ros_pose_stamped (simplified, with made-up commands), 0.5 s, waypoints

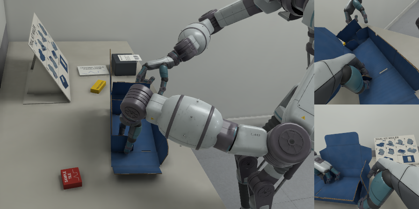R 619 -49 101, 24 60 -77, 97 -15 19, 51, tips 21 9 153, 20 108 155, 8 54 93. L 722 245 22, 12 15 -98, -6 99 14, 19, tips 21 -53 151, 31 -70 151, 6 -114 148. Base. Camera 819 1204 772, -16 -85 -50, -99 13 10
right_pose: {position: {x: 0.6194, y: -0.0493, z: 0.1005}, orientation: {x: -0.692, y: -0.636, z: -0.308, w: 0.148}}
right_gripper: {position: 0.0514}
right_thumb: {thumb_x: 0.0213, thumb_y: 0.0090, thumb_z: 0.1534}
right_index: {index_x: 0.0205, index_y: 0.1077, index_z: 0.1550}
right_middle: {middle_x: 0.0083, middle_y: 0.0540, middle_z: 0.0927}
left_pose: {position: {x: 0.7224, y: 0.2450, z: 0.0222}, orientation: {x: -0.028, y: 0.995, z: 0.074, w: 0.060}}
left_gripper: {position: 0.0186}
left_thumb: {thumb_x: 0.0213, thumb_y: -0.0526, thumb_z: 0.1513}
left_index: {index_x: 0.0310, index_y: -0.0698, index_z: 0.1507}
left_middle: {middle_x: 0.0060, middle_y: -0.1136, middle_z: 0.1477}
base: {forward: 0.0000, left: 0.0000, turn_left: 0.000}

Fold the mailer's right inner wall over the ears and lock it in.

right_pose: {position: {x: 0.6267, y: 0.0102, z: 0.0939}, orientation: {x: -0.707, y: -0.616, z: -0.347, w: -0.011}}
right_gripper: {position: 0.0503}
right_thumb: {thumb_x: 0.0212, thumb_y: 0.0095, thumb_z: 0.1535}
right_index: {index_x: 0.0219, index_y: 0.1047, index_z: 0.1549}
right_middle: {middle_x: 0.0083, middle_y: 0.0540, middle_z: 0.0923}
left_pose: {position: {x: 0.7236, y: 0.2492, z: 0.0033}, orientation: {x: -0.027, y: 0.994, z: 0.096, w: 0.051}}
left_gripper: {position: 0.0039}
left_thumb: {thumb_x: 0.0211, thumb_y: -0.0676, thumb_z: 0.1454}
left_index: {index_x: 0.0303, index_y: -0.0625, index_z: 0.1490}
left_middle: {middle_x: 0.0061, middle_y: -0.1142, middle_z: 0.1507}
